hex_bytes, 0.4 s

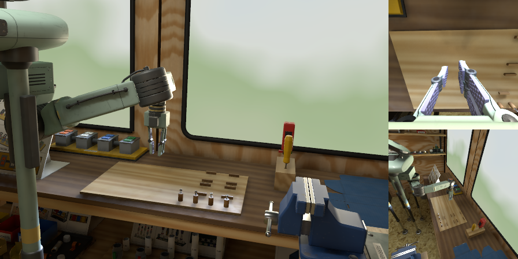R -125 421 1350, 0 100 1, 97 0 -23, 23. Base. Camera 529, 1 24 97, 100 -4 0

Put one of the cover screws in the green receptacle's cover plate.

54BC017F87FF7F8801CE7800800800
